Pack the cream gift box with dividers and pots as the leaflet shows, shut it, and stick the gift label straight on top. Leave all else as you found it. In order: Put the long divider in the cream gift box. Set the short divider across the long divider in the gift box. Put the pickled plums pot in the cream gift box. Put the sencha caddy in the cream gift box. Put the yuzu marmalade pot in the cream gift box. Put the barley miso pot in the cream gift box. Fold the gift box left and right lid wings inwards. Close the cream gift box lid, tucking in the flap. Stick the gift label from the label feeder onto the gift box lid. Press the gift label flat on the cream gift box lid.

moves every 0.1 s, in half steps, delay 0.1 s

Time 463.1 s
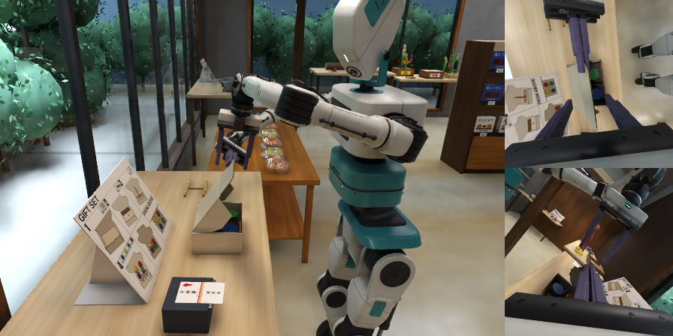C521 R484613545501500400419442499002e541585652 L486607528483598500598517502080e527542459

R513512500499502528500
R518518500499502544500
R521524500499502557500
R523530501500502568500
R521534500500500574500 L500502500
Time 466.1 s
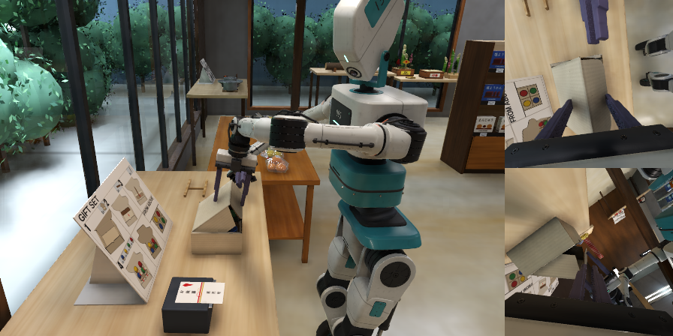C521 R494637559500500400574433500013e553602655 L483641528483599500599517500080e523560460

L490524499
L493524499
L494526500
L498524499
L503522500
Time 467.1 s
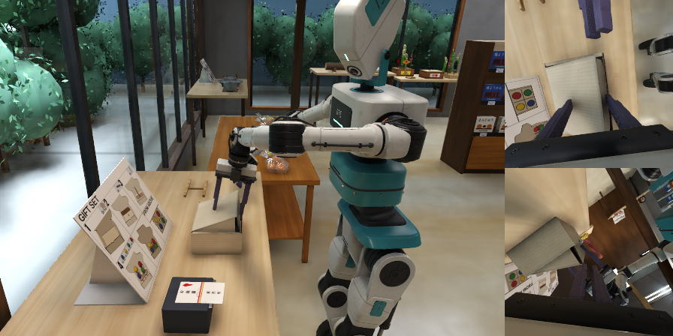C521 R493637559501500400574433500013e553601654 L483650528482598500598518500099e523563461

hold
hold
L504498501
L518490500
L531482498
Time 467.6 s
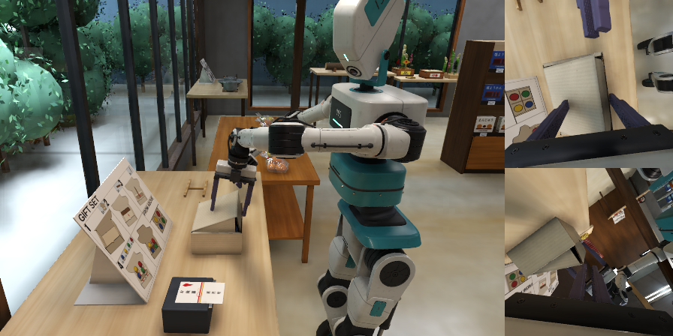C521 R493637559501500400574433500013e553601654 L484649528483598500598517499099e523563460

L527496499
L516516500
L510528501
L507534501
L506534500
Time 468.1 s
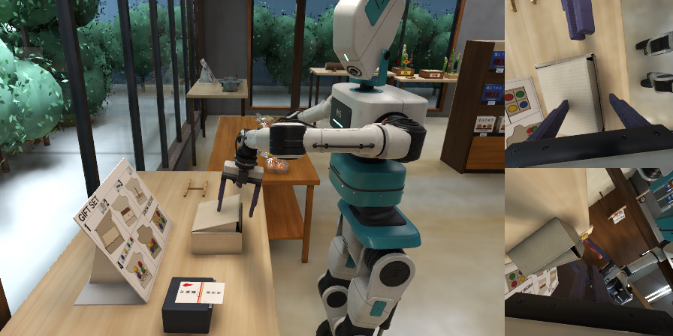C521 R493637559501500400574433500013e553601654 L489652528482598500598518500099e523564459

L503530500
L502522501
L500516500
hold
hold
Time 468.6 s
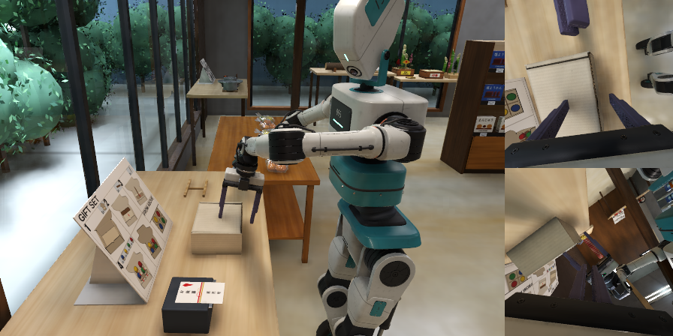C521 R494637559501500400574433500013e553601654 L490657528482598500598518500099e523567460

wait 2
R495498503504498501500 L498478499
R489494504510496503487 L497452497501500498500e503468490
R482490484523490507500 L490430481502498504500
R478488461536486510500 L482424459505494510460
R473488448545482515500 L469432429508492515460
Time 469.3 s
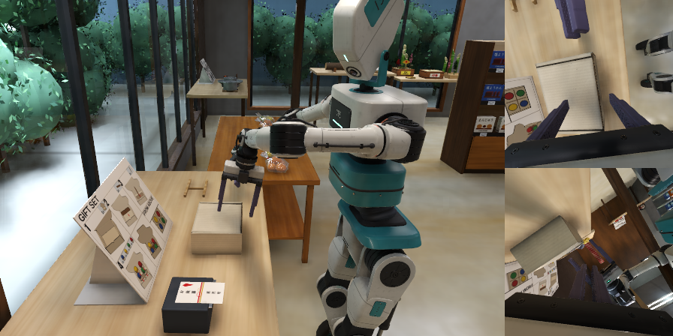C521 R490635557506513401577436496003e547596653 L488645525479598501598521501099e525559453

R474492447551478517500 L460448405509490521460
R473494451555478518500 L457464393508490531500e554482396
R473494458554478520500 L461478385506490539460
R473494461553478521500 L473490380504490548471
R470494464554478523500 L485500379500490552500
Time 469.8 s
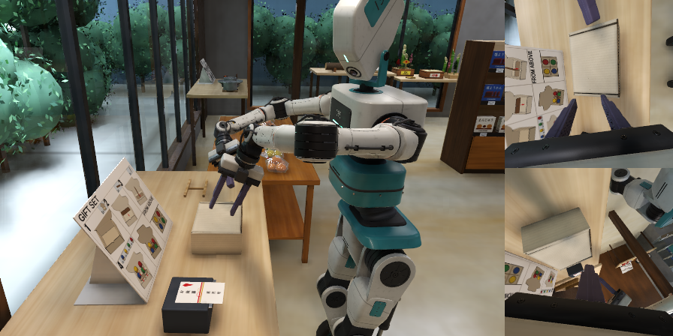C521 R484633544518556419587453487000e531584643 L478634500456590505590543511059e537555430

R469492468553478521500 L498512385497492553500
R466490471550480522500 L507520393495494549500
R465490470547480522500e459432394 L516526401492496546500
R461488469547482522500 L524528404489500543500e601560449
R455486470547482522500 L530534402489502541500
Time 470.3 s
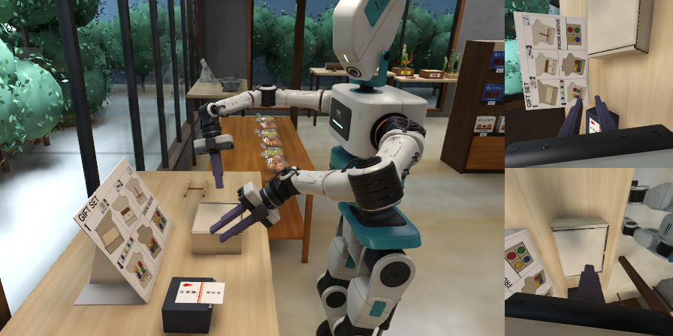C521 R474631535514592464598481490000e514562610 L479639466417556499556582514030e569573403

R449484470547482522500 L537540401487504536500
R454484474538486520500 L538544406487508531500
R466488479525490514500 L538550412489510525500
R478494489515494507500 L530544428492508519500
L517534449494506513500
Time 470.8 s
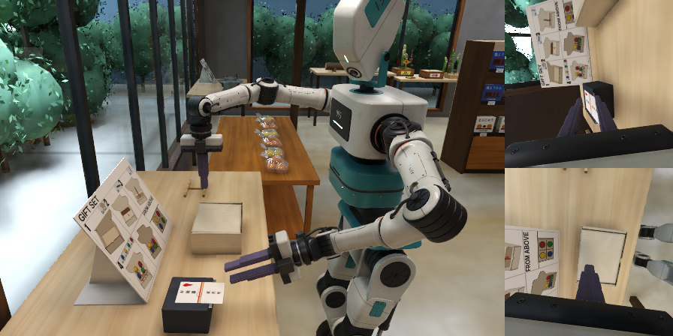C521 R462626528501600499600499500000e515557581 L490652440405530499530595503030e588579399

L507520470496504507500
hold
hold
hold
hold
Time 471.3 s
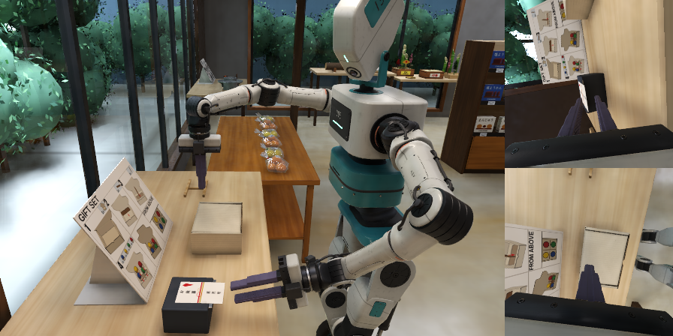C521 R462627528500600500600500500000e515557580 L492655434403526501526597500030e589580399

L484498500
L470498498
L464500499
L463500500
L466500500
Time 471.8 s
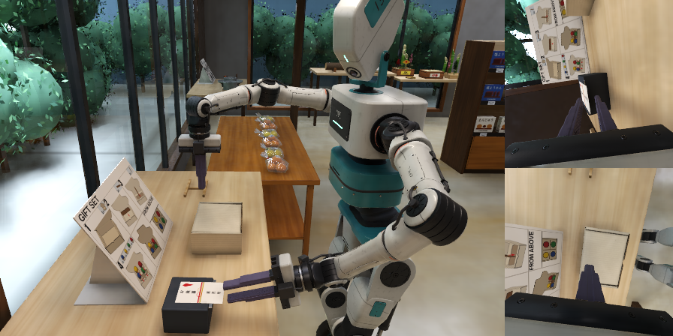C521 R462627528500600500600500500000e515557581 L485655434403526501526597500030e585581399

L472500499500500500470
L484500500
hold
L500498500
hold
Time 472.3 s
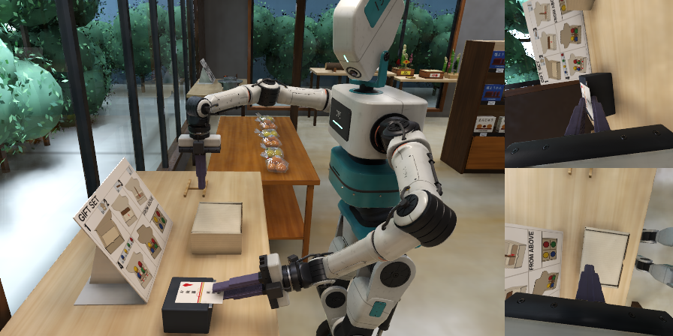C521 R462627528500600500600500500000e515557581 L480654434403525501525597500001e583581400

hold
L500504500
L494486500
L489464501
L482446500
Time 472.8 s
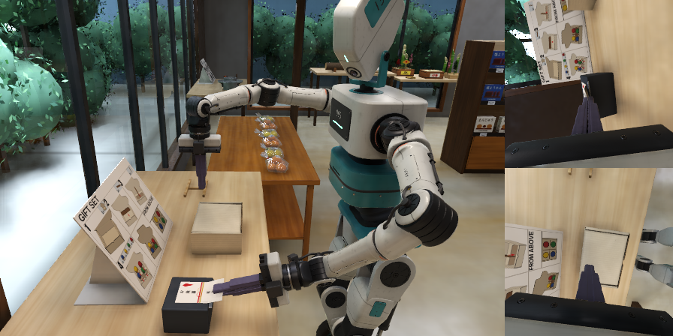C521 R462627528501600500600500500000e515557580 L480652434403526501526597500000e585580399

L482444500
L484444500
L485446505
L478444523500502500500
L470446545500504500500
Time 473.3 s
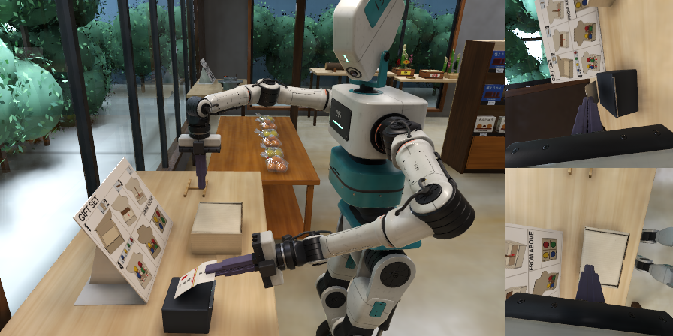C521 R462627528501600500600499500000e515557581 L475638435403526501526597500000e589576398

L468464578499504502500
L473488606499504502500e421514519
L484510620500504500500e407522529
L496522625500504500500e403530540
L506524626500504500500e405536550
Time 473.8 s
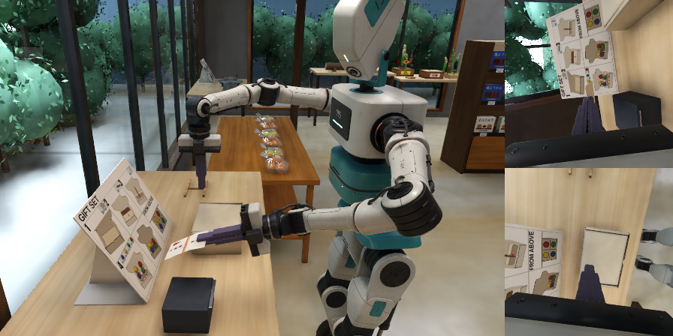C521 R462627528500600500600500500000e515556581 L468632462404526505526597498000e568580405

L514518625
L520514625
L524506626500498500500e417552585
L526498624500496500500e420548597
L528494621500494500500e429548608
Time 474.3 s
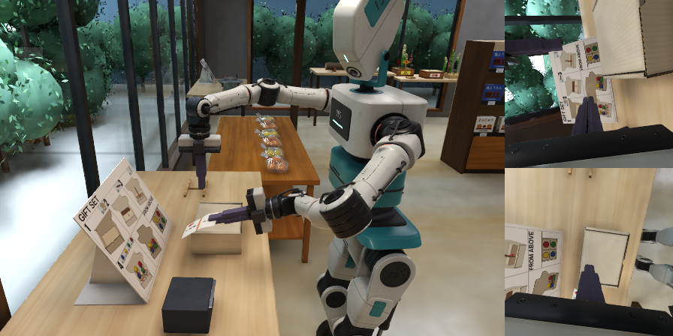C521 R462627528500600500600500500000e515557580 L473636497404526506526597498000e544593426

L528492618500494500500e443548617
L528494613500494500500e456544617
L521502589
L515510560500498500500
L507508529
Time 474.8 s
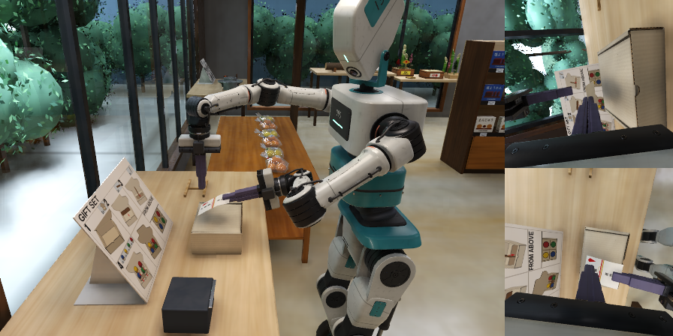C521 R462627528501600500600499500000e515557580 L480635526403526501526597499000e534604454

hold
hold
hold
L500514500
R500504500 L499528502
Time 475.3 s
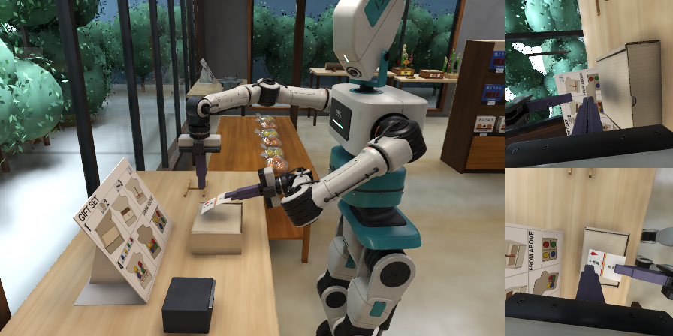C521 R462627528500600500600500500000e515556581 L481636528403526500526597499000e534605455

R503526500 L502534501
R507552501 L507534501501498498500
R509570502 L510532501e506514508
R510576501 L511532499500500500500e505510507
R510568501 L510530498
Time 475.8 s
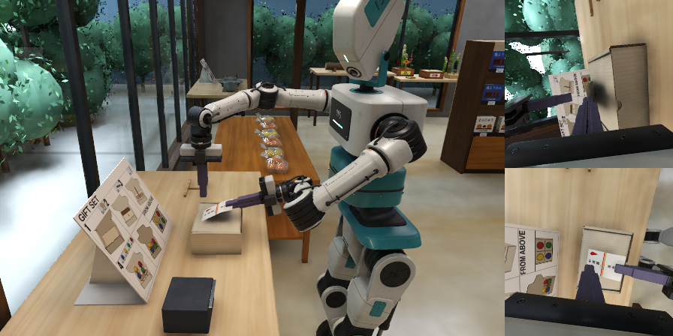C521 R463639528501600500600499500000e514563582 L482645528403526500526597500000e536609456

R507556501 L508528499
R506544500 L504518501
R503532500 L502506501
R502528501
R502526501 L500500500500500500512
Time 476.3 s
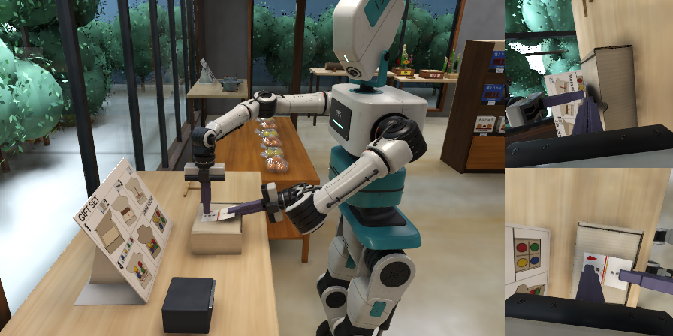C521 R465652528501600500600499500000e513569583 L483650528403526500526597500000e537611457

R501516498 L500500500
R500510500500498500500
R500508500
R500508500500500500500
hold
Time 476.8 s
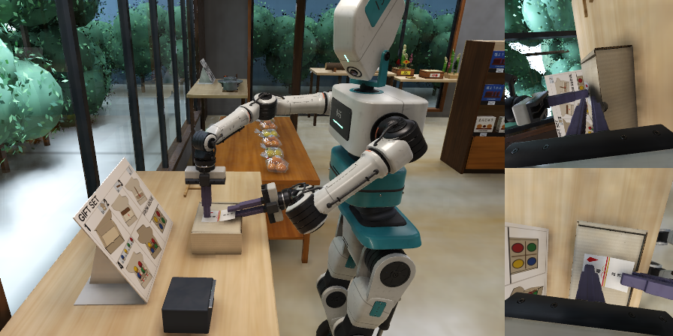C521 R465654528500600500600500501000e513570583 L483650528403526500526597500013e537611457

hold
hold
L516496500
L531490495
L531488476
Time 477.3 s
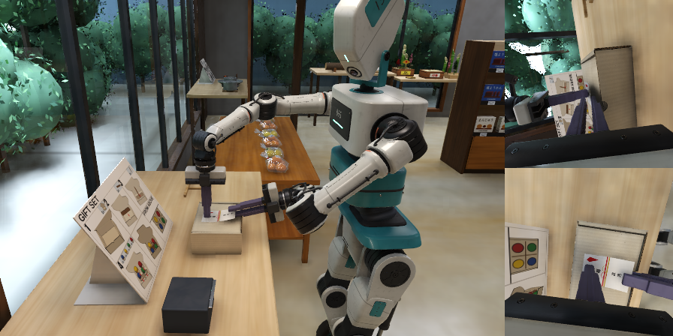C521 R465654528500600500600500501000e513570583 L485650528403526500526597500013e538612457

L519490453
L494500427e507474433
L475510413e512464421
L478518442
R504508498 L493522481
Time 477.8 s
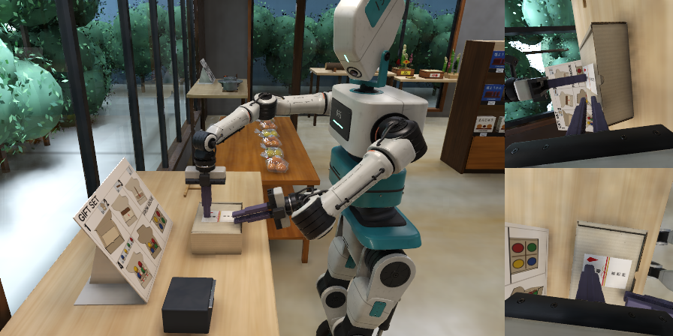C521 R465654528500600500600500501000e513570583 L487649513403526500526597500013e540607443

R522508493 L498516499
R544508485
R561508481
R568508482
R570508486
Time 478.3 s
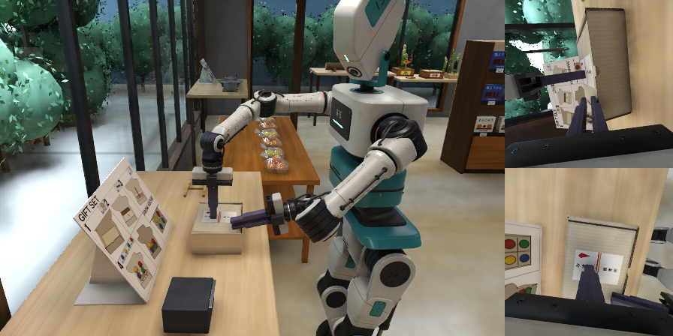C521 R474654525499600500600501500000e513567587 L487651510403525500525597500012e541607441

R569508490
R566508496
R559506498
R538492501e501482508
R508476506
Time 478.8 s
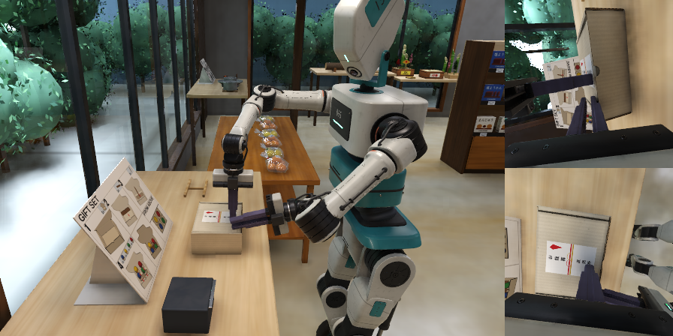C521 R490655524499600500600501501000e513563592 L487651510403525500525597500011e542607441

R456468515
R414474524
R397484528
R400496528
R417508521
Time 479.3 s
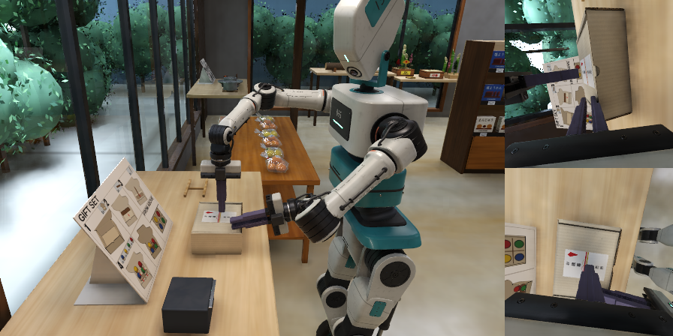C521 R472648530501600500600499500000e513565589 L486651510403525500525597500012e541607441

R439520516
R472530508
R504534501
R530522499
R547508500
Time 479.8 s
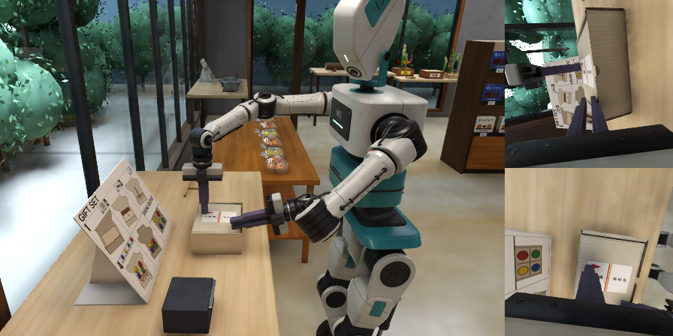C521 R463654532500600500600500500000e513569587 L486651510403525500525597500012e541607441

R561508499
R562508501
R562508501500500500500
R561508499500500500500
R561508499500500503500
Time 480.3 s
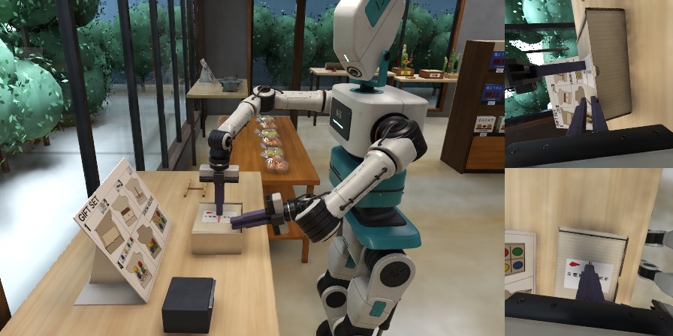C521 R478654533497600500600503501000e513564597 L487651510403525500525597500012e541607441

R555504500500500503500e503476518 L497506500
R536484501501500496500 L497492500
R513460500501500490516 L498474496500500497513
R491436508 L503456481
R480424520500500497538 L510450464500500500530
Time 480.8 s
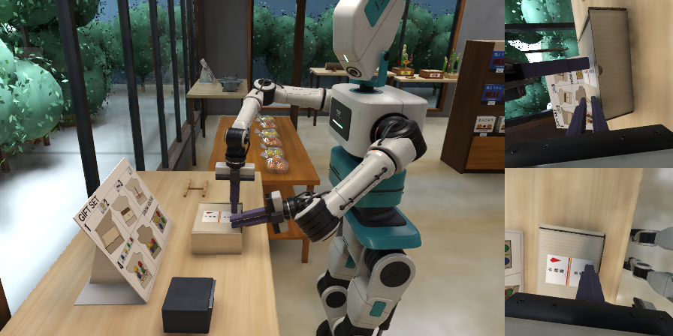C521 R488649533499600500600501501000e513558601 L486647510403526500526597500013e541604438

R472414526500500497500 L513446451e510456448
R468414528500500497540 L513444445500500500525
R474428525500500500523 L510454454
R482448519 L507468467
R489472509 L503484484
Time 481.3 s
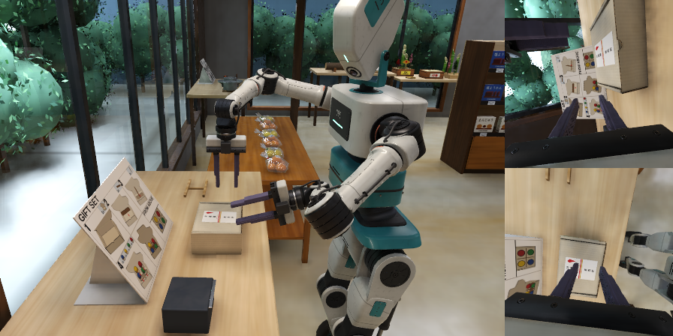C521 R481627540500600499600500501050e516549606 L490633497404527500527596500050e546594424

L501496496
hold
hold
hold
hold
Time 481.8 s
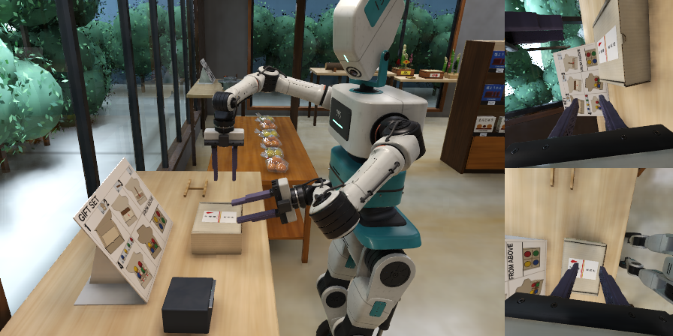C521 R480625540500600500600500501050e516549606 L490632495404526500526596500050e547594424

hold
L500502500
hold
hold
hold
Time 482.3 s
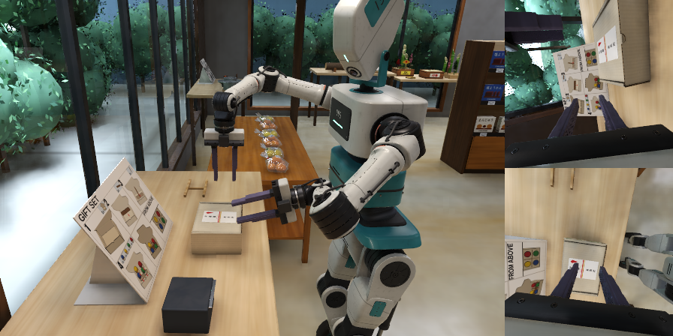C521 R480625540500600500600500501050e516549606 L490632495403526500526597500050e547594424

done
